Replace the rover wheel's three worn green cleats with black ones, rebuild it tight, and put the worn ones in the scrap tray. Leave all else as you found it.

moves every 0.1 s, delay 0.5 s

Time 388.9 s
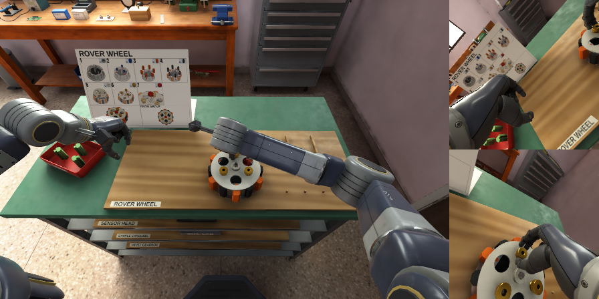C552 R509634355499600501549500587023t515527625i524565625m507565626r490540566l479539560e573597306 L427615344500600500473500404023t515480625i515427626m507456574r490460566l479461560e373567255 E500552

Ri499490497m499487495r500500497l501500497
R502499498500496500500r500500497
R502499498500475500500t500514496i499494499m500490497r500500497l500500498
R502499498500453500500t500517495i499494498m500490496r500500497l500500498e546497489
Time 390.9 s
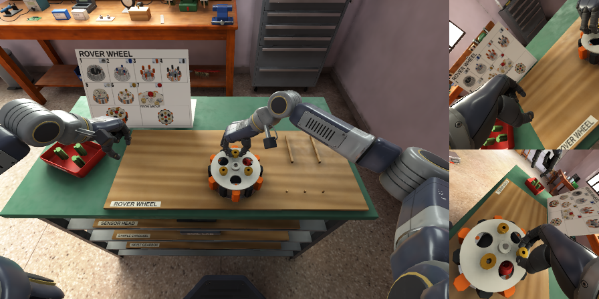C552 R509634355500600500400500508017t516531624i524562625m505564626r490543556l478542551e593585302 L427615344500600500473500404023t515480625i515427626m507456574r490460566l479461560e373567255 E500552

R499499499500453501500t498512497i499496499m500493498
Rt500501500i500499500m500499500
R499499498500507500500t500499500i500502500m500502500
R499500498500534500500t500498500i500503500m500503500e538509495
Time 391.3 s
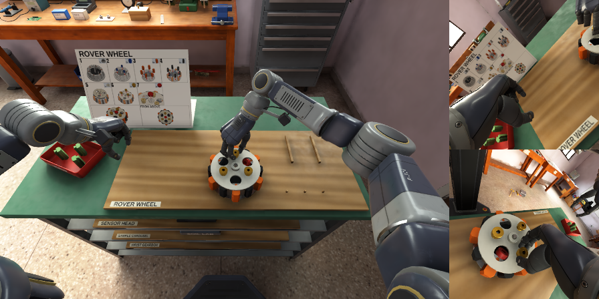C552 R509635355501600500435500424017t516531624i524562625m505563625r490543556l478542551e567577316 L427615344500600500473500404023t515480625i515427626m507456574r490460566l479461560e373567255 E500552

R500500499500551500500t499498499i500504500m500504500
R501499499500557500500t500498499i500503500e564517480
R501498498500557501500
R501498497500556501500t500499500e552513472
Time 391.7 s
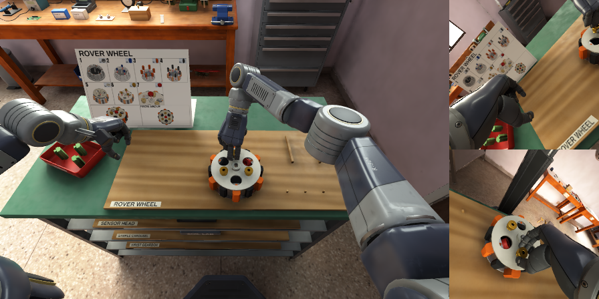C552 R509634355500600500468500405019t516529625i524562625m506564626r490543556l478542551e554573319 L427615344500600500473500404023t515480625i515427626m507456574r490460566l479461560e374567255 E500552

R500499498500553501500i500501500m500501500r500499502l500499501
R500499499501547501500r500498506l501498505
R500499499501542501500t499499501i500501501r500499505l500499504e522494487
R500500499500540501500m501500500r500499503l500499503e513505488
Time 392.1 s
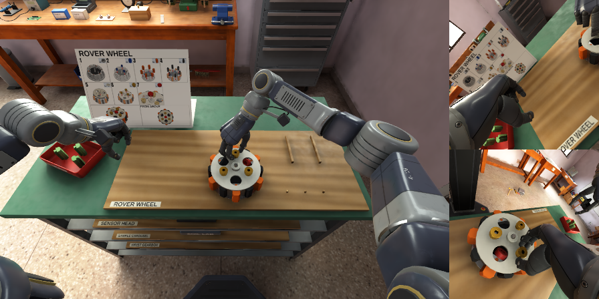C552 R509634355501600500412501453026t516526624i524567625m506568626r490543556l478542551e575578313 L427615344500600500473500404023t515480625i515427626m507456574r490460566l479461560e373567255 E500552

R500500498500540500500i500501500r500498503l501498503e500528486
R500499499500541500500r500498504l501498503e490537488
R501499500500543500500r500499503
R501500499500546500500r500500502
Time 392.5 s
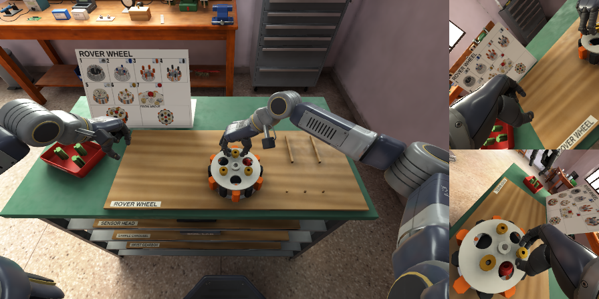C552 R509634355500600500404500527028t516525624i524568625m506569626r490541560l478540554e594582303 L426615344500600500473500404023t515480625i515427626m506456574r490460566l479461560e373567255 E500552

R500500499500549499500l500501501
R500500499500553499500r500501501e459512517
R501500499500557499500t500507500i500496500m500494500r500501501l500501501
R501500499500558499500e445504520
